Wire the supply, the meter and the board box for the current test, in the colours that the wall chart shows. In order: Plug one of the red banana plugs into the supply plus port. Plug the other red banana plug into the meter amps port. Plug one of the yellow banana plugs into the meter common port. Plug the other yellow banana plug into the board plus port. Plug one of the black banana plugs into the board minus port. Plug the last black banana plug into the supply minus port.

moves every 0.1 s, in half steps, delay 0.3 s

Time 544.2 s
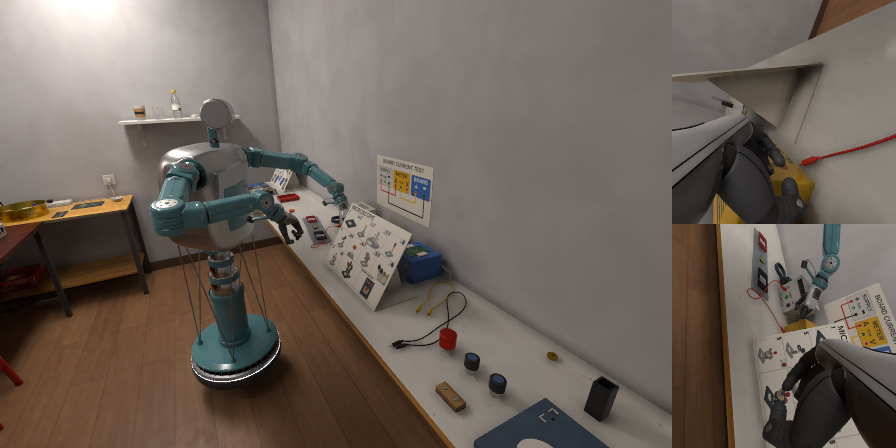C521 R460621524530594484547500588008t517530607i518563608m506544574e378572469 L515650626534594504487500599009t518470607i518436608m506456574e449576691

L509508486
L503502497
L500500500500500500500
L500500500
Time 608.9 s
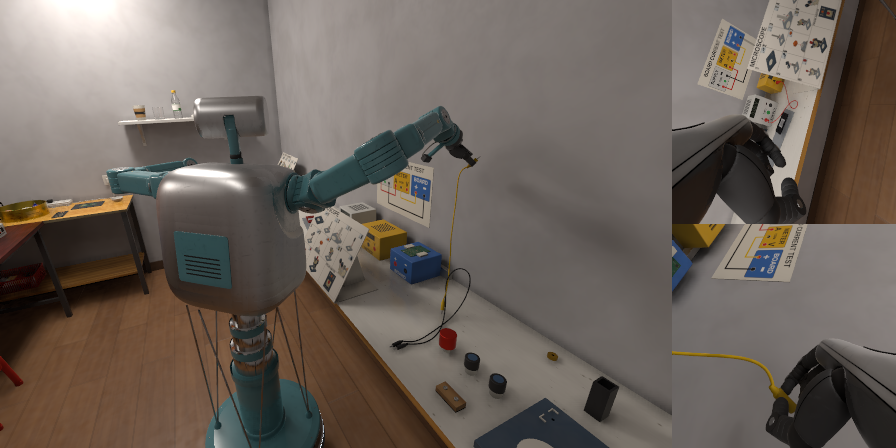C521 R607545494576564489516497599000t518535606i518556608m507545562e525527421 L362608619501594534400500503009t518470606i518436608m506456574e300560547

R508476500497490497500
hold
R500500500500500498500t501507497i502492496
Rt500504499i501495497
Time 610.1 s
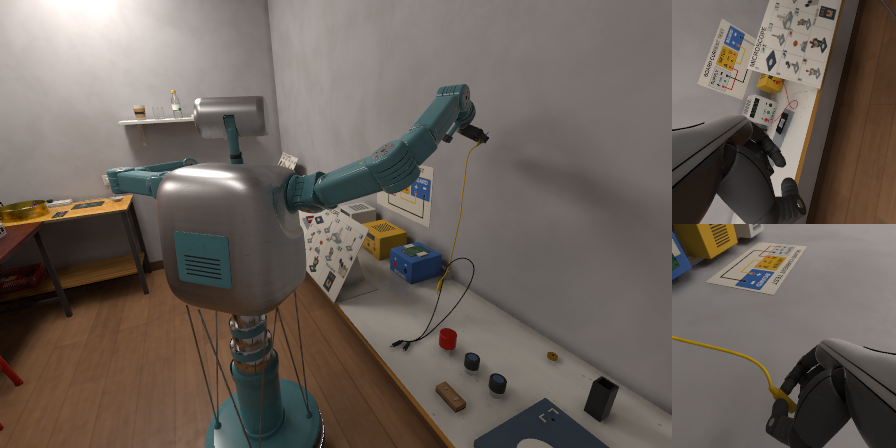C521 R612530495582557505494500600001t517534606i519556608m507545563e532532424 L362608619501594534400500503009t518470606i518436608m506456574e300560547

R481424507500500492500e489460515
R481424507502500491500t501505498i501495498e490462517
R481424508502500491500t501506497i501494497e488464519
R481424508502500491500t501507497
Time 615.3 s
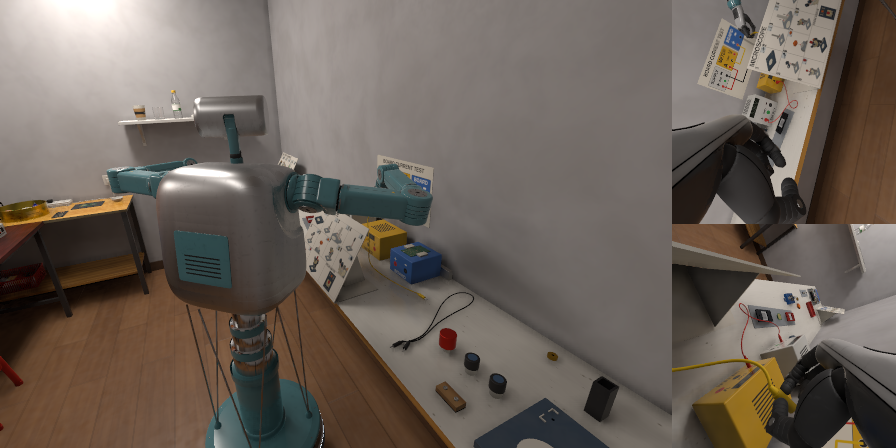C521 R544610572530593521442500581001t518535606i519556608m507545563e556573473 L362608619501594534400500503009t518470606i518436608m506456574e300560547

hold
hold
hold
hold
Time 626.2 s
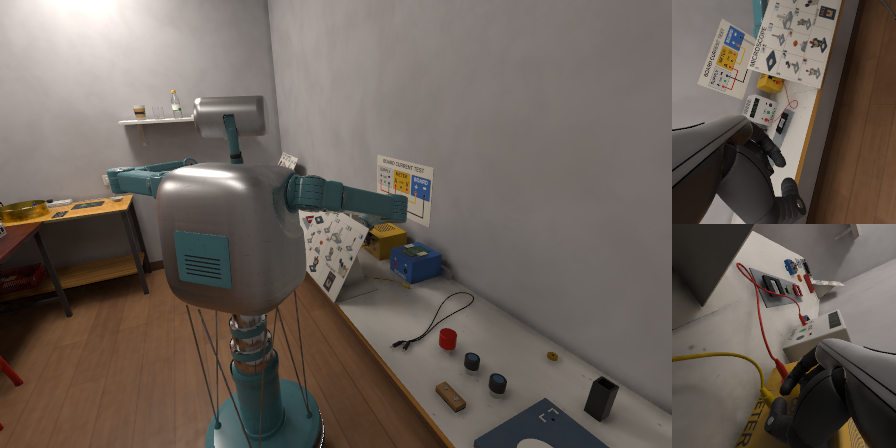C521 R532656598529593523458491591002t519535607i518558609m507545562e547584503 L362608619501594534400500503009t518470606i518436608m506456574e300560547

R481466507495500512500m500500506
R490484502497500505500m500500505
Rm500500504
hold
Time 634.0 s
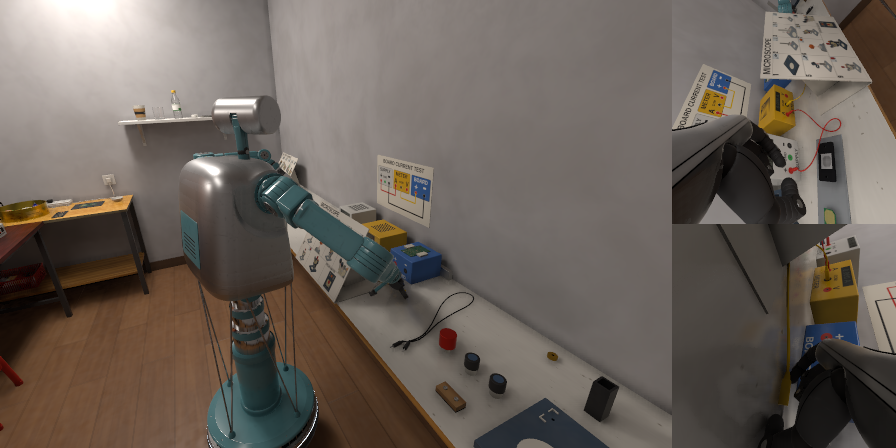C521 R562671512559581504495499600028t516518607i516577607m507544574e519592429 L439608654519594528417500556009t518470606i518436608m506456574e348560625

R503498505508528517500t501507498i501494498m500500498
R501498504508528515500t500496500i500497500m499500500
R499500502506530515500t500499500
R499498504506530515500t500501501i500497501m500500501
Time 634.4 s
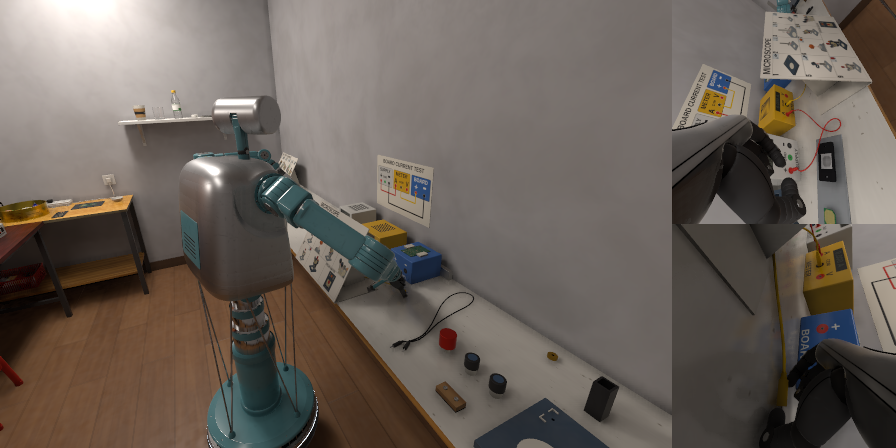C521 R562671513553585499509496600017t517525607i517570608m507544574e520592431 L439608654519594528417500556009t518470606i518436608m506456574e348560625

R499500504508528515500i500498500
R499500502508528515500t501504500
R499500502506528515500t501504498i501495498m500500499
R497500503506528515500t501510496i502489495m500500497
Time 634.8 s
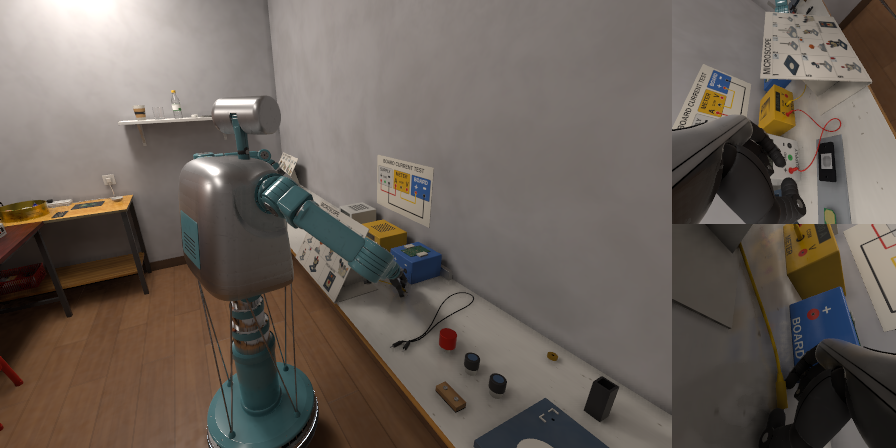C521 R562671514542590493531493595016t517524606i517567608m506544574e520594432 L439608654519594528417500556009t518470606i518436608m506456574e348560625

R499502502506528515500t500499500i500499500m500500501
R499502502508530515500t500498502i499504502
R499502502508528515500i499507503m500500502
R499504502504516509500
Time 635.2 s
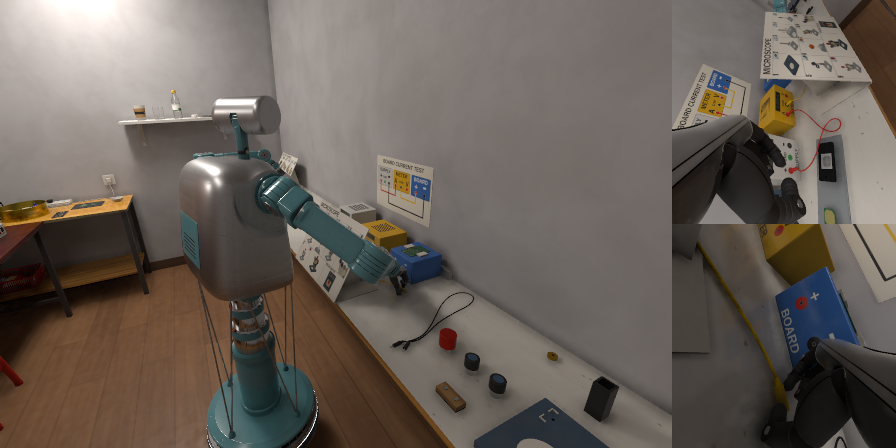C521 R561671514530595490550493586008t518530605i518561606m506544573e520596434 L439608654519594528417500556009t518470606i518436608m506456574e348560625

R500506500
R500506500
hold
hold
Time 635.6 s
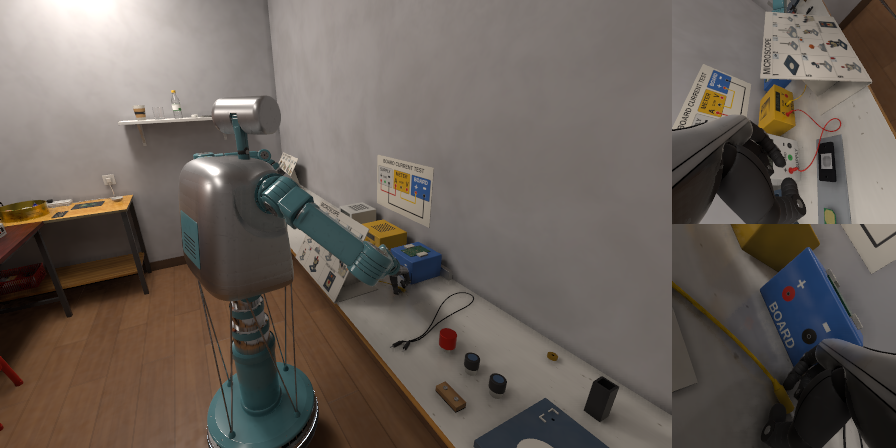C521 R560672515519598490565495576011t517528607i518565608m506544574e520598435 L439608654519594528417500556009t518470606i518436608m506456574e348560625

Rt500505500i500495500
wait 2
Rt501502500i501495500
hold
Rt501501500i501495500
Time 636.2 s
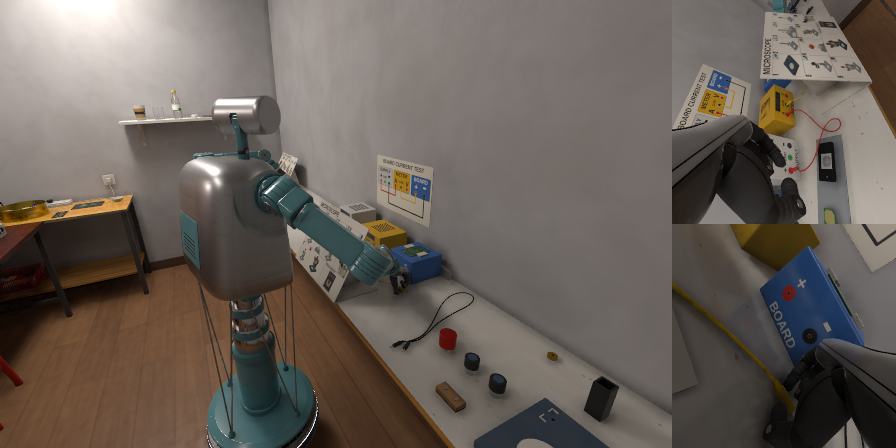C521 R560672515518598490565495575007t517531606i518563608m506543574e520598435 L438608654519594528417500556009t518470606i518436608m506456574e348560625

Rt501500500i499500500
Ri500499499m500500499
Rt500502499i500497499m500500497
Rt501503499i501496499
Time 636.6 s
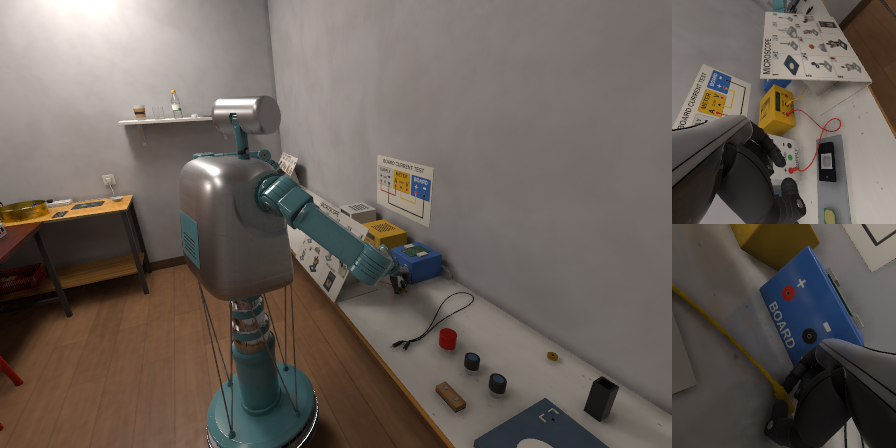C521 R560672515519598490566495575003t517533606i519558607m506543574e520598435 L439608654519594528417500556009t518470606i518436608m506456574e348560625

Rt501504499i501496499m500500497
Rt501504499i501496499m500500497
Rm500500497
Ri500496499m500500497
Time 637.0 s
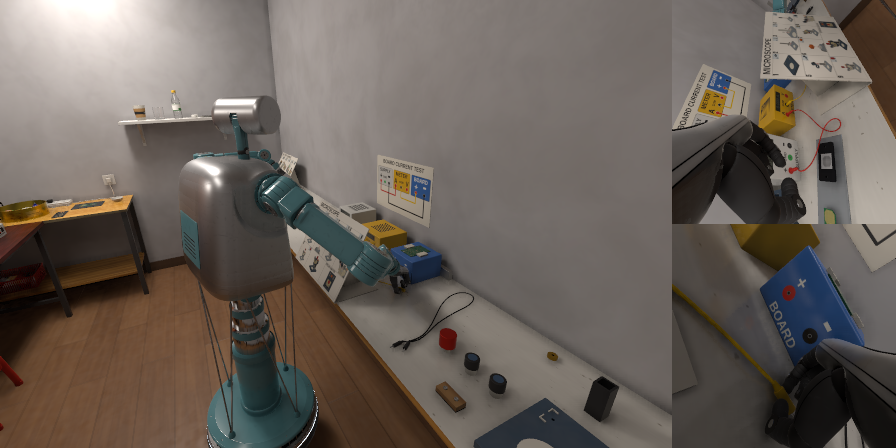C521 R560672515519598490566495575002t517534605i519558607m507544572e519598435 L439608654519594528417500556009t518470606i518436608m506456574e348560625

Rt500504498i500495498m500500497
R500502498t501506498i501494498m500500497
R500494498t501508497i502493497m500500497
R500484498i502492496m500500497
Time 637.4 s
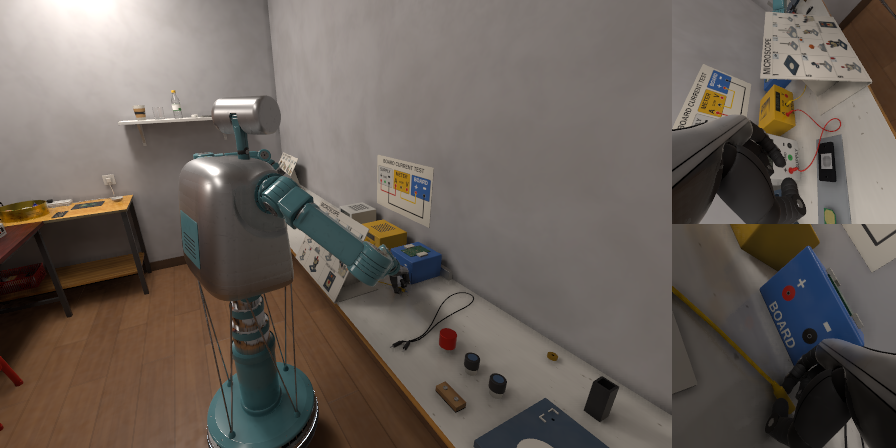C521 R560672515519598490566495575001t518534606i519557607m507544568e519598435 L439608654519594528417500556009t518470606i518436608m506456574e348560625

R500474502500492498500t501506497i501494497
R499470502499484496500t500503499i499496499m500501498
R497470503497476495500
R494470501497472495500t501504498m500501500
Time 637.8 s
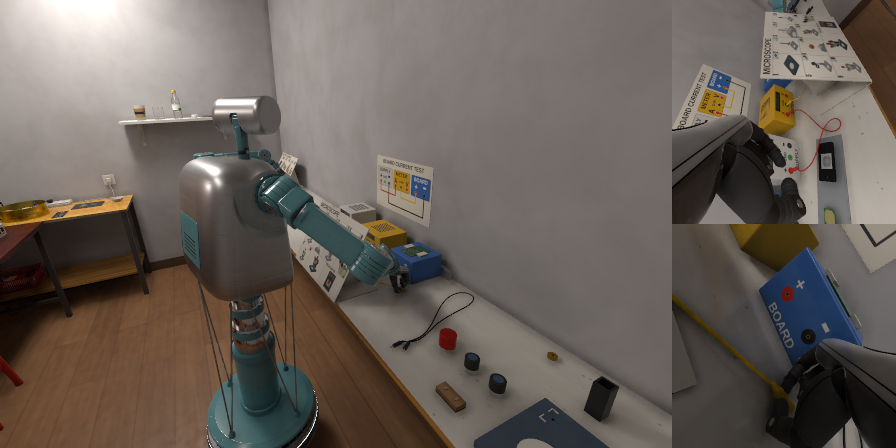C521 R560671514519598490565495575000t517535606i520556608m507544565e520597435 L439608654519594528417500556009t518470606i518436608m506456574e348560625

R495468503497470495500i501496498
R495468503497470495500
R495468503497470495500
R495468505497468495500
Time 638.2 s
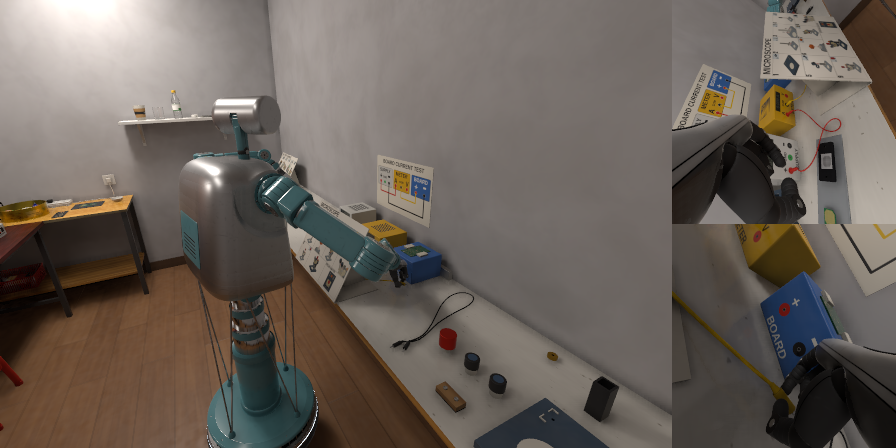C521 R560665515524597492553495585001t517534606i518556608m507545563e521592432 L439608654519594528417500556009t518470606i518436608m506456574e348560625

R493464514497468497500
R489464525498466499500
R489464540499464502500
R487462550497462505500
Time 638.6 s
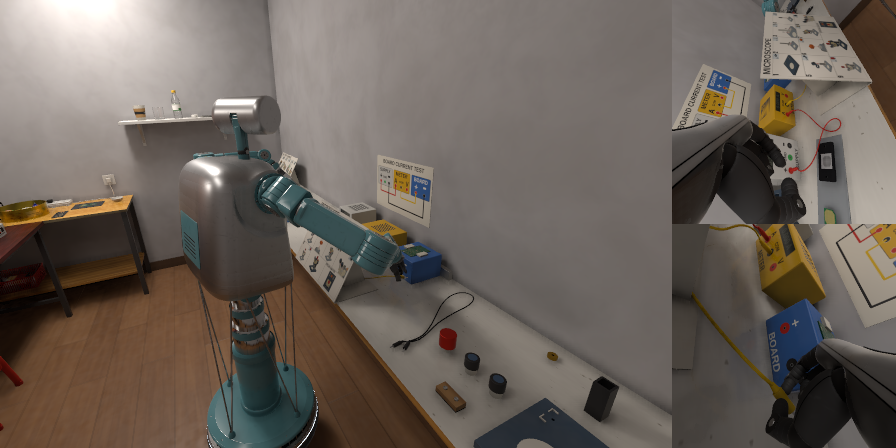C521 R559658516529595495532495595001t517534606i519556608m507545563e522586430 L439608654519594528417500556009t518470606i518436608m506456574e348560625

R484460555495462505500
R484462555495462505500
R484462555497462507500
R484462555497462507500
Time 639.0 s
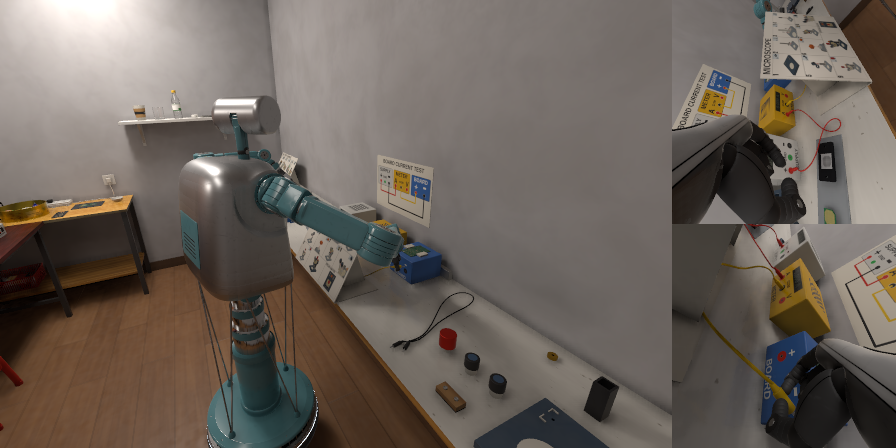C521 R557651522530596500510497599001t517534606i519556608m507545563e526582433 L439608654519594528417500556009t518470606i518436608m506456574e348560625

R484462553497462507500
R485464551497464505500
R489472540497472505500i501495497
R492480529497480503500i501496497
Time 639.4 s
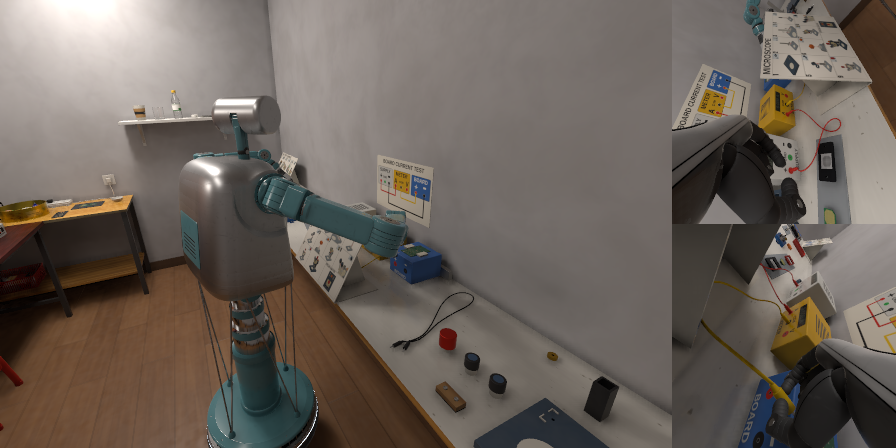C521 R553642536524597506479499598001t517534606i519556608m507545563e531581442 L439608654519594528417500556009t518470606i518436608m506456574e348560625

R495488515
Re503492505
hold
Rt500504499
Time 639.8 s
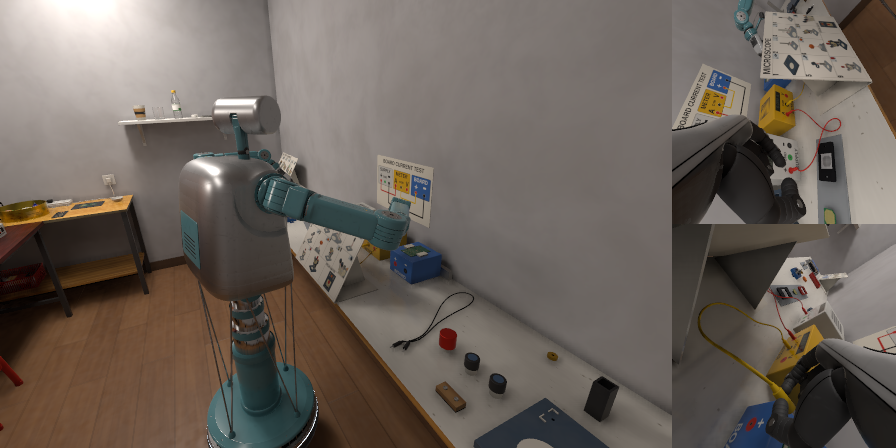C521 R551636544520598508461500592001t517534606i519556608m507545563e533581452 L439608654519594528417500556009t518470606i518436608m506456574e348560626

hold
hold
hold
hold
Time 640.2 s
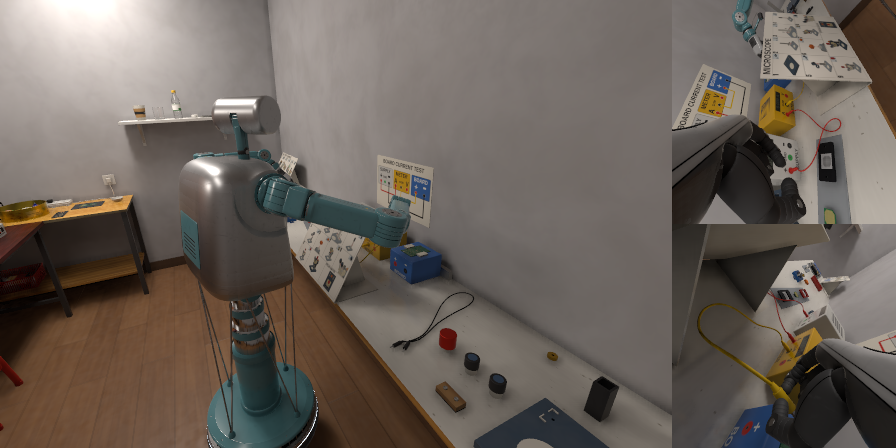C521 R550635545520598508458501591001t517534606i519556608m507545563e534580453 L439608654519594528417500556009t518470606i518436608m506456574e348560625

R502520500
R503542497
R503564497500498502500
R504576499
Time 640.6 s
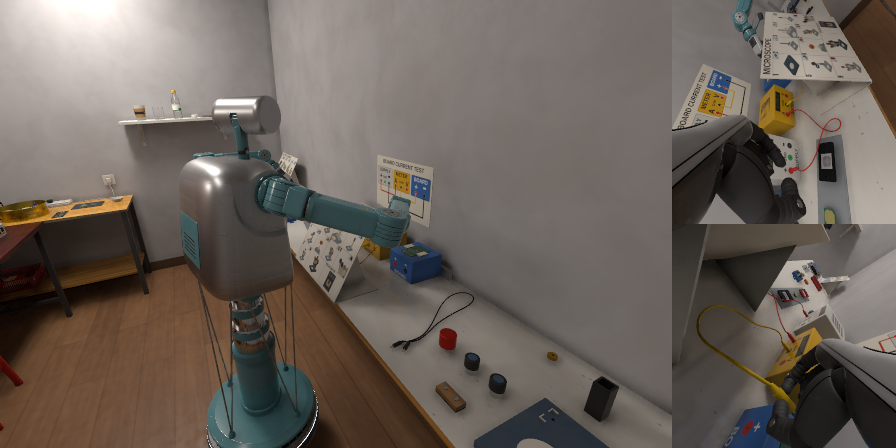C521 R550635545520598508458501591002t517534607i519556608m507545563e534580453 L439608654519594528417500556009t518470606i518436608m506456574e348560625

R504582501499498504500
R504576501497498505500
R504560501499498504500
R502544500499498504500
